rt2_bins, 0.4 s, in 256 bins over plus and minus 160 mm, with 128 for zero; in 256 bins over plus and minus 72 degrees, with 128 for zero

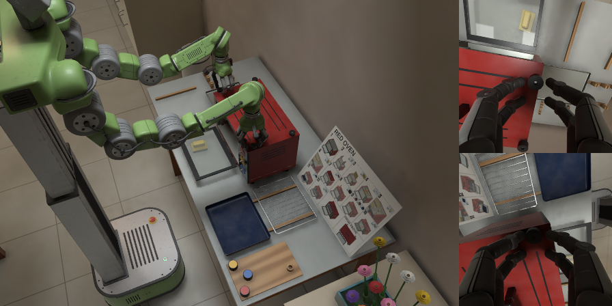R 618 -187 258, 0 0 -100, -98 21 0, 32, tips 18 -24 147, 18 24 146, -18 23 146, -18 -24 147. L 633 158 259, 0 0 -100, -15 99 0, 32, tips 18 24 147, 18 -24 147, -18 -24 146, -18 24 147. Base. Camera 197 -1133 1442, 21 60 -77, 93 -37 -5

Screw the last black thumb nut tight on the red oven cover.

0 118 125 128 128 128 214 189 128 128 128 128 128 128 128 128 128 128 128 128 121 137 128 128 128 214 190 128 128 128 128 128 128 128 128 128 128 128 128 128 128 128
